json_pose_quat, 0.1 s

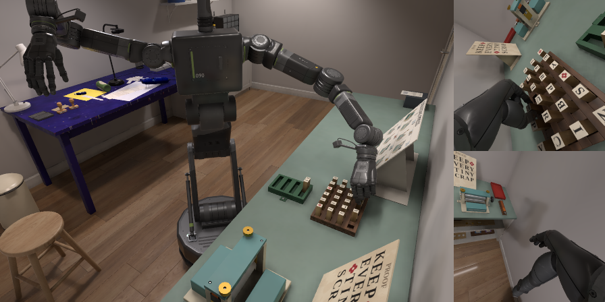R 395 -462 480, 0 0 -100, 100 0 0, 96, tips 15 -12 123, 21 106 124, 4 106 125, -13 107 122, -28 104 102. L 571 463 57, 18 19 -96, -74 67 0, 2, tips 15 -35 124, 16 -61 125, 7 -44 71, -10 -40 63, -21 -39 56. Base. Camera 1251 -74 722, -85 10 -52, 13 99 -3
{"right": {"position": [0.395, -0.462, 0.480], "rotation": [0.000, 0.707, 0.708, 0.001], "gripper": 0.096, "thumb": [0.015, -0.012, 0.123], "index": [0.021, 0.106, 0.124], "middle": [0.004, 0.106, 0.125], "ring": [-0.013, 0.107, 0.122], "little": [-0.028, 0.104, 0.102]}, "left": {"position": [0.571, 0.463, 0.057], "rotation": [0.121, -0.401, 0.907, 0.054], "gripper": 0.002, "thumb": [0.015, -0.035, 0.124], "index": [0.016, -0.061, 0.125], "middle": [0.007, -0.044, 0.071], "ring": [-0.010, -0.040, 0.063], "little": [-0.021, -0.039, 0.056]}, "base": [0.000, 0.000, 0.000]}

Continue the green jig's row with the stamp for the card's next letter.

{"left": {"position": [0.570, 0.462, 0.069], "gripper": 0.000, "thumb": [0.017, -0.046, 0.120], "index": [0.018, -0.049, 0.121], "middle": [0.007, -0.044, 0.069], "ring": [-0.010, -0.040, 0.061], "little": [-0.020, -0.040, 0.054]}}
